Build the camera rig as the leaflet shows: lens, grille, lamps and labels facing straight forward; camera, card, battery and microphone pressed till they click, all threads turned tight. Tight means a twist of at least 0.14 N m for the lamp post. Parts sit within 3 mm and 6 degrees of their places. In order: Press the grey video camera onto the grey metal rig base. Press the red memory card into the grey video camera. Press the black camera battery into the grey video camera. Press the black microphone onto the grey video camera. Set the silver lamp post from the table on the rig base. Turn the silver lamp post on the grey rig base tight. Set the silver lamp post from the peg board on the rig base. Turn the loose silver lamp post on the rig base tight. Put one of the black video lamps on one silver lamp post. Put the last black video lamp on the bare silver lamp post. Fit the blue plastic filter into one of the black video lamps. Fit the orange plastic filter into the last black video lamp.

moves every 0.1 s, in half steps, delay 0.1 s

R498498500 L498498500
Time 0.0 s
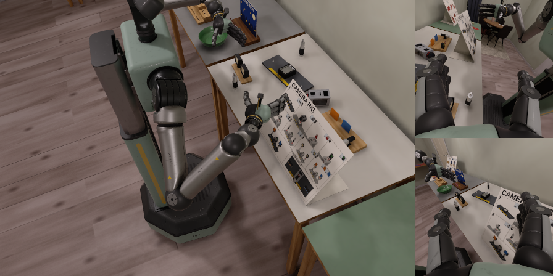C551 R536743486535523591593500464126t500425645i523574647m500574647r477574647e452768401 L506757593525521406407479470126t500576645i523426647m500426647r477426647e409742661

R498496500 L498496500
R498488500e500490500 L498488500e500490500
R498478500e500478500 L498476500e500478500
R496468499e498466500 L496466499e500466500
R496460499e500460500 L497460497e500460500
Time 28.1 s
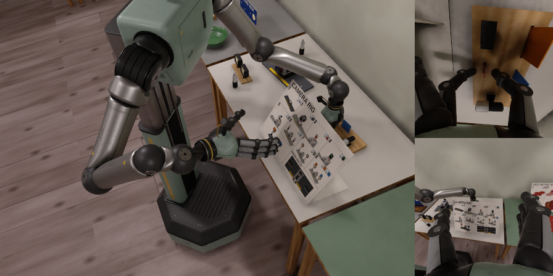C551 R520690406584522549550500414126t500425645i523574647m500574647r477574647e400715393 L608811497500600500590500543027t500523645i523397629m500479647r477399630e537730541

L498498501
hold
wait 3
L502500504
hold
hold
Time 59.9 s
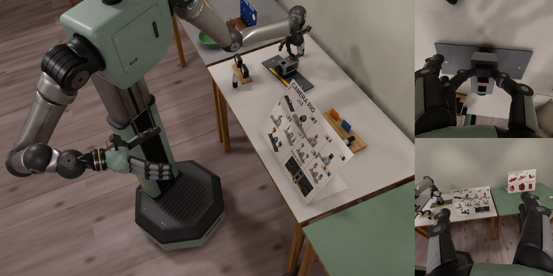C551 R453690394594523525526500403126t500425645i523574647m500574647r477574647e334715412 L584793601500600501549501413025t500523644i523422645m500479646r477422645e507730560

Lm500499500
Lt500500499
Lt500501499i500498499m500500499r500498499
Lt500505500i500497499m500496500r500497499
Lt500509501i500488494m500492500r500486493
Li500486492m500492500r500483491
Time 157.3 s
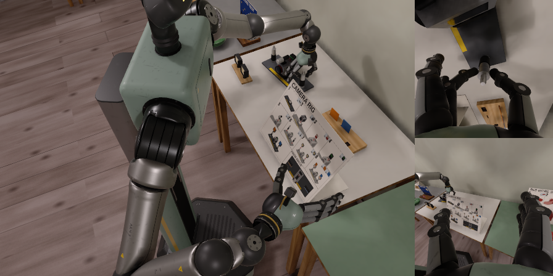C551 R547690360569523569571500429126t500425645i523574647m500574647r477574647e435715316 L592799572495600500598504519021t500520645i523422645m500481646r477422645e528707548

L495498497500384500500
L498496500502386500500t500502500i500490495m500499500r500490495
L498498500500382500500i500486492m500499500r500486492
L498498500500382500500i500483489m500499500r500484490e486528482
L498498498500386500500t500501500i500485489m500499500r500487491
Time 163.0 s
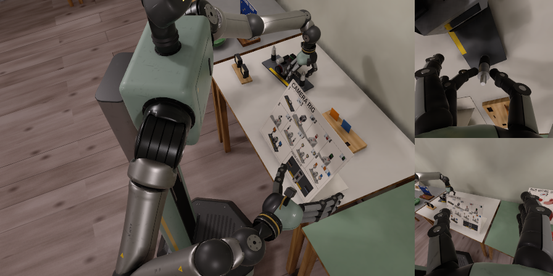C551 R547690360569523569571500429126t500425645i523574647m500574647r477574647e435715316 L592799572495600501600505507020t500520645i523422645m500482646r477422645e528707547

L498498498500384500500t500502500e490520490
L498498500500384500500i500497499m500499500r500497499
L496498499500384500500t500501501i500489494m500498501r500489494
L498496500500384500500t500501500i500486492r500486492
L498498498500384500500t500501500i500486492m500498501r500484489e484530479
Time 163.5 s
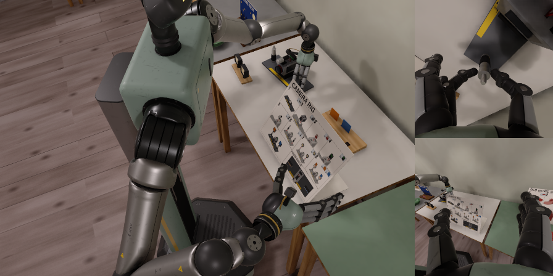C551 R547690360569523569571500429126t500425645i523574647m500574647r477574647e435715316 L592799572498600496528504596024t500522644i523416642m500480646r477416642e524713544

L498498500500386500500i500488492r500487491
L498500498500386500500t500501501i500490492r500490493
L498498500500384500500i500495495r500494495e484540460
L498498498500386500500i500497498r500496497
L498498498500384500500
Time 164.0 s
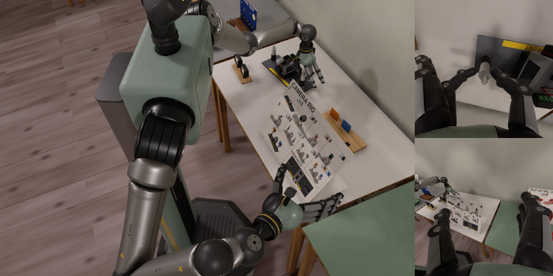C551 R547690360569523569571500429126t500425645i523574647m500574647r477574647e435715316 L592799572503600496427505568026t500523645i523403634m500479646r477399631e520723535

L498498500500386500500i500496497r500496497
L498498500500386500500i500495496r500498498
L498498498500384500500
L498500498500384500500
L498498500502388500500
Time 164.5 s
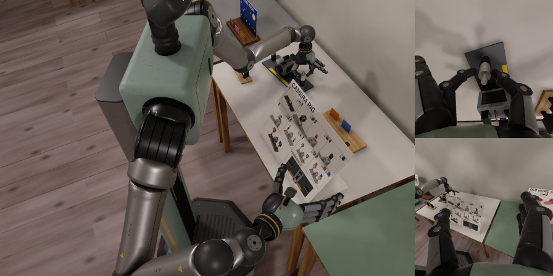C551 R547690360569523569571500429126t500425645i523574647m500574647r477574647e435715316 L592799572505600500406504465027t500523645i523398630m500479646r477398629e516731523

L498498498502388500500
L498498498500394500500
L498498500500434500500
L500498500502480500500
L498500500502498500500
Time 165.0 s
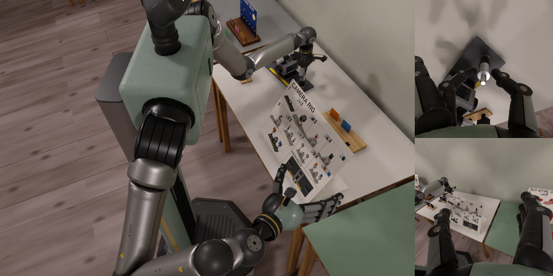C551 R547690359569523569571500429126t500425645i523574647m500574647r477574647e435715316 L592799572503600503463504407027t500523645i523397629m500479646r477397629e515733519

hold
hold
hold
L500498500500506500500t500496499m500503500
L500498500500512500500t500495499m500504500
L500498500500520500500t500495500
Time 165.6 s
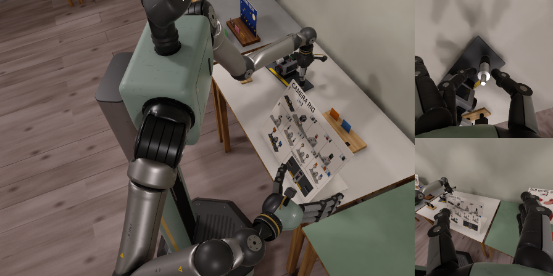C551 R547690359569523569571500429126t500425645i523574647m500574647r477574647e435715316 L592799572503600504460505408024t500522645i523397629m500480646r477397629e515733520

L498498500500532500500t500496499i500501500m500505499r500501500
L498498500500564500500t500487495i500503503m500518492r500504504
L498498502500596500500t500479490i500506505m500530484r500506505
L498498502500614500500t500478490i500506505m500531484r500506505
L498496502500618500500i500507506r500508506
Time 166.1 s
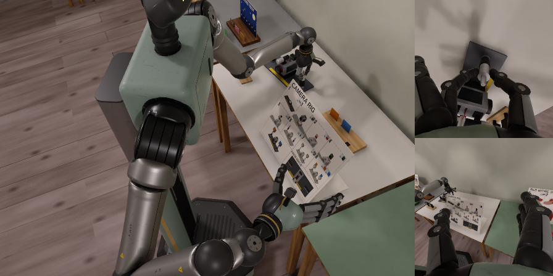C551 R547690359569523569571500429126t500425645i523574647m500574647r477574647e435715316 L592799571504600502416504446015t500518644i523401632m500485645r477402633e516731523

L498496502500616500500i500506504m500529485r500505504
L500496502500616500500i500504502r500502502
L500496502500616500500t500480491i500503502m500528486
L502496502498616500500i500506504m500527486
L502496502498616500500i500507504m500527487r500501500
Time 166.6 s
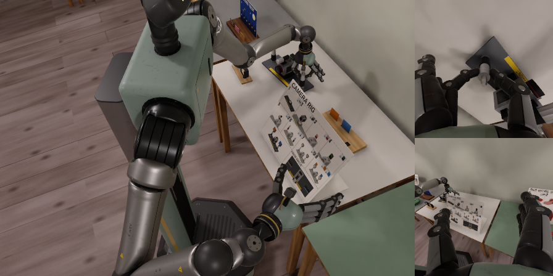C551 R547690360569523569571500429126t500425645i523574647m500574647r477574647e435715316 L592799571503600498413504550015t500518644i523410639m500485645r477411640e519724534

L502496502500616498500i500504502m500526487r500502501
L502496502500616498500i500502501r500503502
L504496499498618500500t500481492i500503501r500505503
L504496499498616500500
L504496499500616498500m500525488r500502501
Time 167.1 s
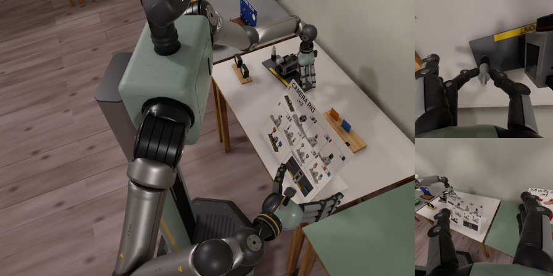C551 R547690360569523569571500429126t500425645i523574647m500574647r477574647e435715316 L591799572498600496505504600015t500518644i523418643m500485645r477415642e525712544

L504496497500616498500i500504501r500501500e514478511
L502496498500616498500
L502498498500618498500t500482492i500502501r500502501
L501498496500616498500m500525488r500504502
L501498496500616500500t500482493
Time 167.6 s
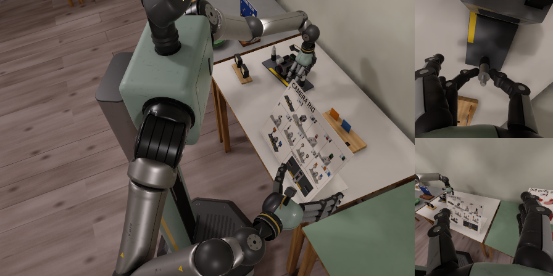C551 R547690360569523569571500429126t500425645i523574647m500574647r477574647e435715316 L592800573496600499591504541015t500518644i523422645m500485645r477417643e527707547

L501498496500608500500m500524489e503492504
L499498496500568498500
L499498496500524498500
Lt500484493m500523489r500501500
Lt500485494m500522491
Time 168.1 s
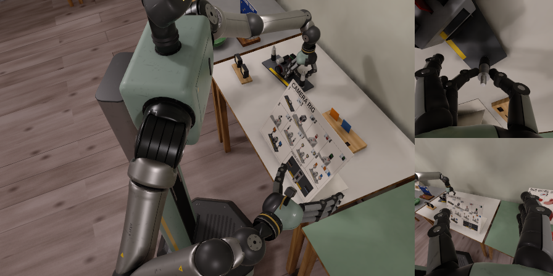C551 R547690360569523569571500429126t500425645i523574647m500574647r477574647e435715316 L592799573496600502598504480015t500518644i523422645m500485645r477420645e527706548

Lt500489496m500516494
L499498496500494500500t500496499m500506498
L499498496500488500500t500501500m500501500r500499500
L499498496500482500500m500499500
L497498496500472500500t500501500
L497498496500438500500m500500499
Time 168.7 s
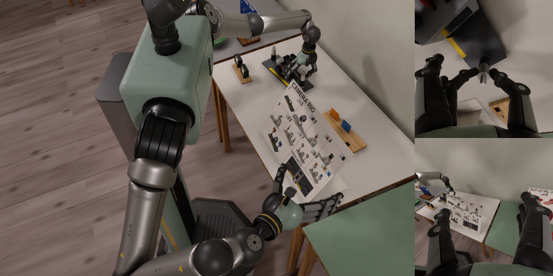C551 R547690360569523569571500429126t500425645i523574647m500574647r477574647e435715316 L592799573496600502599505490019t500519645i523422645m500482646r477420645e528706548

L498498498500404500500t500503499m500498499
L500498500500388500500e498514490
L498498498500384500500t500502500
L498498498500384500500i500497499r500497499
L498498500500384500500t500501501i500487493m500499501r500487493
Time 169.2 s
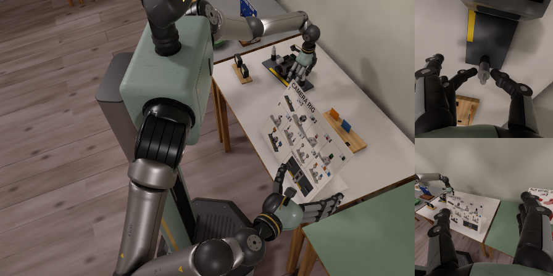C551 R547690360569523569571500429126t500425645i523574647m500574647r477574647e435715316 L592799572496600498574505567024t500522644i523422645m500480645r477420645e527709546

L498498500500382500500i500486492r500483489e487526484
L498498498500386500500t500501500i500486492m500499501
L498498498500386502500t500501500i500487491m500499500
L498498500500386502500i500490492m500499500r500495496e484534470
L498498498500386500500
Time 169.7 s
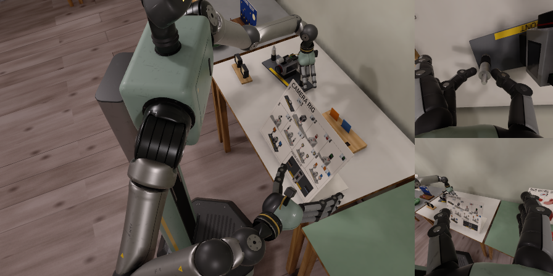C551 R547690360569523569571500429126t500425645i523574647m500574647r477574647e435715316 L592799572500600495465504594026t500523645i523402634m500479646r477407637e522718540

L498498498500382500500i500497497r500495496
L498498500502384500500
L498498500502384500500r500496497
L498498498500384500500r500496497
L498498498500384500500r500496497
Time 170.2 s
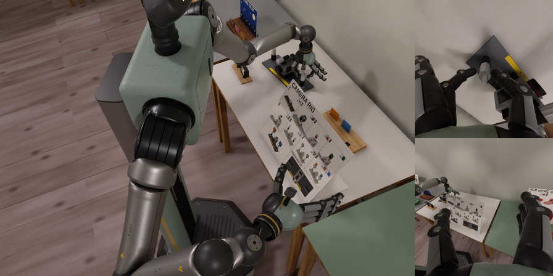C551 R547690360569523569571500429126t500425645i523574647m500574647r477574647e435715316 L592799572504600498402504521027t500523645i523401633m500478646r477403634e518726531

L498500498502384500500r500496496
L498498500502386500500i500496496
L498498500502384500500r500497497
L498498500500392500500
L498498498500436500500
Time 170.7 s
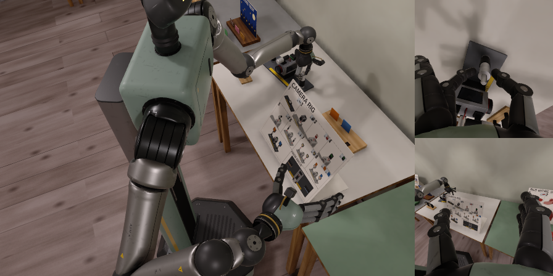C551 R547690359569523569571500429126t500425645i523574647m500574647r477574647e435715316 L592799572503600503446504416027t500523645i523401632m500478646r477398630e516732520

L500498500502478500500
hold
hold
L496498501500508500500t500499500i500496497m500501500
L496498501500514500500t500495500m500505500
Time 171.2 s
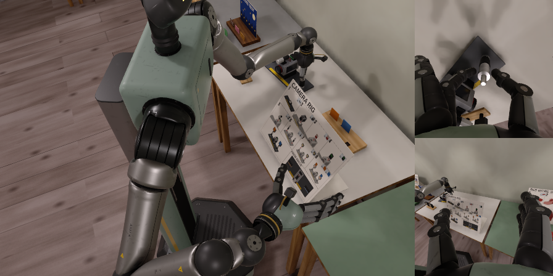C551 R547690360569523569571500429126t500425645i523574647m500574647r477574647e435715316 L592799572502600504462504408027t500523645i523401632m500478646r477398629e516733520

L496498501500520500500t500492500m500508500
L498498500500532500500t500498500m500501500
L498500500500564500500t500492497i500501501m500512495r500502502
L498500500500596500500t500481491i500504504m500529485r500505504
L498498500500610500500t500470484i500506505m500542473r500506505
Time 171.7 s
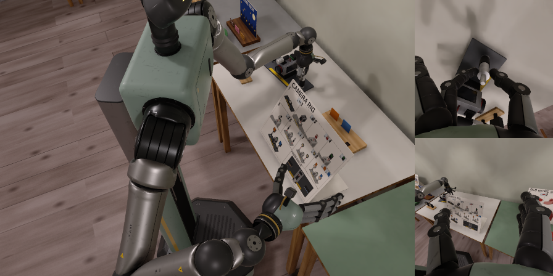C551 R547690359569523569571500429126t500425645i523574647m500574647r477574647e435715316 L592799572503600503435504424019t500519645i523398630m500483646r477398629e515732521

L500498500500616500500t500470483i500507505m500542472r500506505
L500496500500612500500i500506505m500542472r500506505
L500496500500612498500i500507505r500507505
L500496500498616500500t500471484i500507504r500507505
L500496498498614500500i500506504r500507504
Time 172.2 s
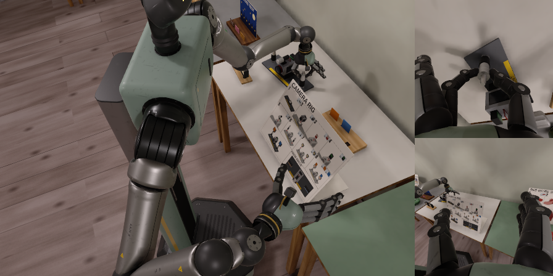C551 R547690360569523569571500429126t500425645i523574647m500574647r477574647e435715316 L592800572504600499402504520014t500517644i523406637m500485645r477407637e517728530

L500496498500612500500i500507504r500507504
L500496498500612500500i500507504r500507504
L500496498500614500500r500507504
L500496498500606500500i500505502r500506503
L498496498500576500500
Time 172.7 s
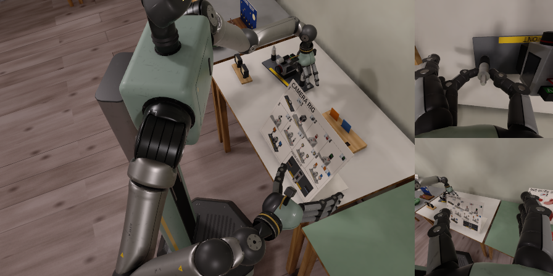C551 R547690360569523569571500429126t500425645i523574647m500574647r477574647e435715316 L592800572500600496472504596014t500517644i523417643m500485645r477417643e522717542

L498496498498544500500i500504502r500503501
L498496498500530500500
L498496498500526500500
L498496498500526500500
L498496498500526500500
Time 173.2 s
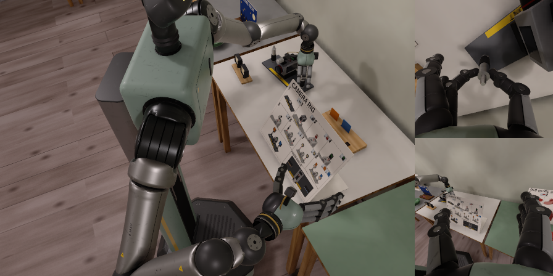C551 R547690360569523569571500429126t500425645i523574647m500574647r477574647e435715316 L592800572498600496522504597014t500517644i523422645m500485645r477422645e525712545

L497496496500526500500
L497496496500528500500
L498496498500528498500
L498496498500526498500
L497496496500528500500
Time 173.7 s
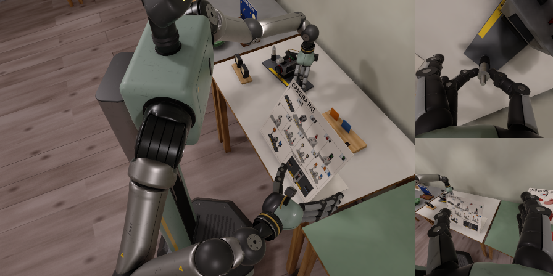C551 R547690360569523569571500429126t500425645i523574647m500574647r477574647e435715316 L592800572497600496546504589014t500517644i523422645m500485645r477422645e526710546

L498496498500528500500
L498496498500528500500
L497496496502528500500
L498496498502526500500
L498496498500526500500
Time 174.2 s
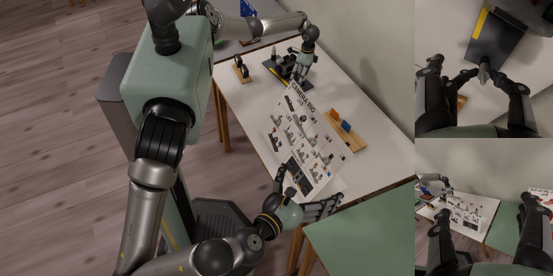C551 R547690360569523569571500429126t500425645i523574647m500574647r477574647e435715316 L592800572496600498568504573014t500517644i523422645m500485645r477422645e527709546

L498496498500528500500e502500498
L498496498500528500500
L498496498500528500500
L498496498500526500500
L498496498500526498500
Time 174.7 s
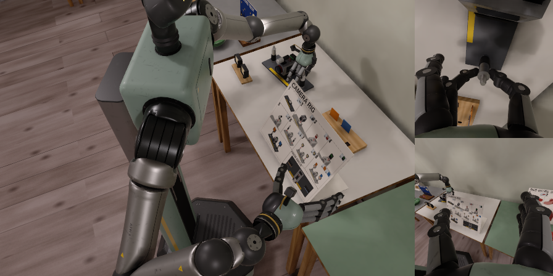C551 R547690360569523569571500429126t500425645i523574647m500574647r477574647e435715316 L592800572495600499583505555014t500517644i523422645m500485645r477422645e527708546

L498496498500528498500
L498496498500528500500
L498496498500526500500
L498496498500528500500
L496496499500528500500
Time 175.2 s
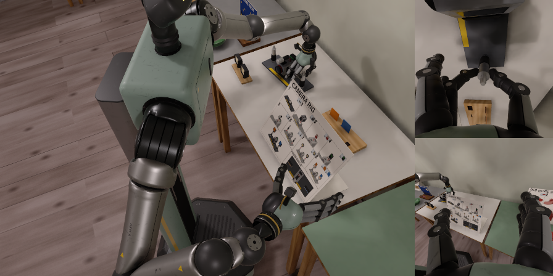C551 R547690360569523569571500429126t500425645i523574647m500574647r477574647e435715316 L592800572495600499594505533014t500517644i523422645m500485645r477422645e528707547

L496496499500528500500
L498496498500528500500
L498496498500528500500
L496496499500528498500
L496496499500522498500
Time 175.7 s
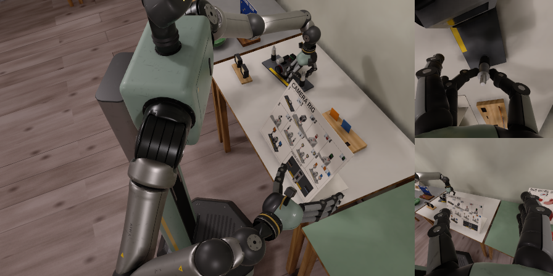C551 R547690360569523569571500429126t500425645i523574647m500574647r477574647e435715316 L592800572495600501600505505014t500517644i523422645m500485645r477422645e528706548

L498498498500494500500
hold
hold
hold
hold
L498496498500512500500
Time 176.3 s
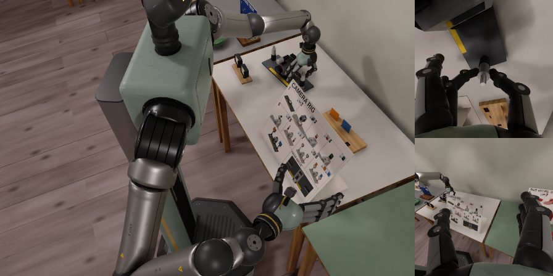C551 R547690360569523569571500429126t500425645i523574647m500574647r477574647e435715316 L592800572495600500600505505014t500517644i523422645m500485645r477422645e528706548

L498496498500522500500
L498498498498524500500
L498496498498520500500
L498496498500512500500
hold
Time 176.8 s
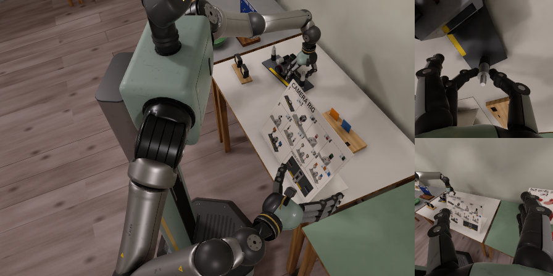C551 R547690360569523569571500429126t500425645i523574647m500574647r477574647e435715316 L592800573495600500599505489014t500517644i523422645m500485645r477422645e529705548

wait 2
Lt500477489m500533482
Lt500492497m500513496
Lt500501500m500500501
Lm500500499
Lm500500499
Lt500500499m500500499
Lt500502500m500498500
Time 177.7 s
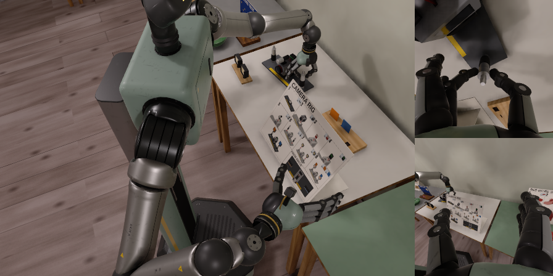C551 R547690360569523569571500429126t500425645i523574647m500574647r477574647e435715316 L592800572495600501599505488020t500519644i523422645m500482646r477422645e529705548

Lt500508500i500492496m500493500r500492496
Lt500513500i500486492m500488500r500484491
Lt500510501i500481488m500490501r500483490
Li500485489r500485490
Li500489491r500490492
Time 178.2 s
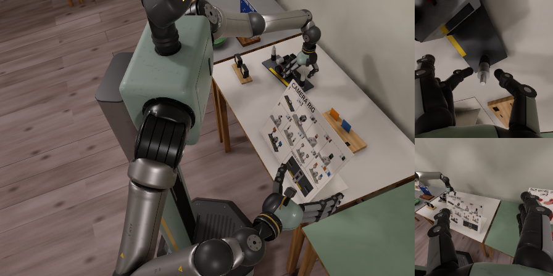C551 R547690360569523569571500429126t500425645i523574647m500574647r477574647e435715316 L592800572495600501599505488040t500530644i523407637m500471646r477407636e529705548

L498496500i500493495r500493495
L498484500i500496498
L496466501500498500500i500498498
L496450501r500499499
L496442503502498500500i500499499
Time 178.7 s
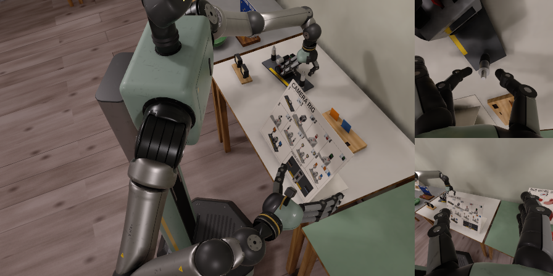C551 R547690360569523569571500429126t500425645i523574647m500574647r477574647e435715316 L592794572495600501599505489043t500531645i523399630m500470647r477398630e527704550

L494448513502486502500
L493464526504472501500e503476516
L489472539506460499500e494476522
L486476545507452497500
L487478547509448494500
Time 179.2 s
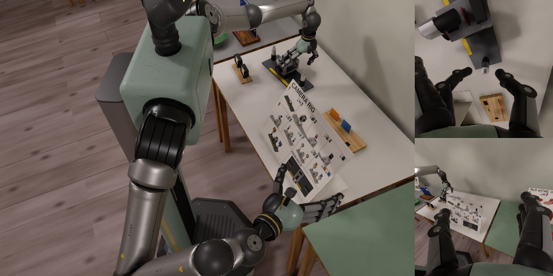C551 R547690360569523569571500429126t500425645i523574647m500574647r477574647e435715316 L591784579495600504599504512043t500531645i523397629m500470647r477398629e526700554

L486480545511446492500
L486480543510446490500
L485482540510448490500
L485482540510446488500
L487484537509446486500
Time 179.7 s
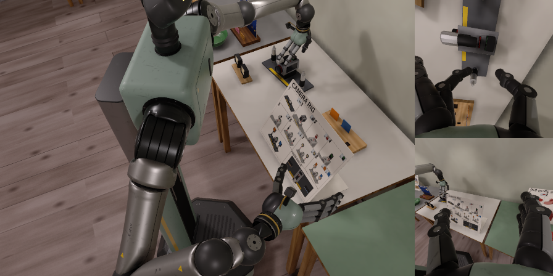C551 R547690360569523569571500429126t500425645i523574647m500574647r477574647e435715316 L587779593501599513577491563043t500531645i523397629m500470647r477398629e518699560

L485484538508448486500
L485484538507448484500e471508508
L485484538507448484500e471512506
L482486534505450485500
L483484536505450483500
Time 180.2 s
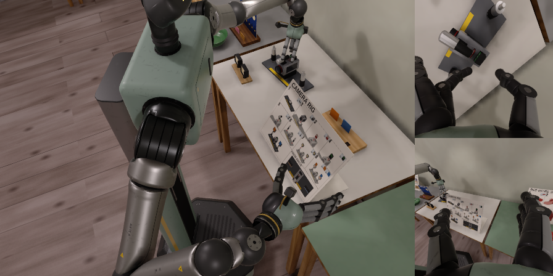C551 R547690360569523569571500429126t500425645i523574647m500574647r477574647e435715316 L584775603506598521536478591043t500531645i523398629m500470647r477398629e510701562

L483482538504448481500
L481484538502448481500
L480484534502450481500
L478484535502450481500
L474484536500450482500e477514496
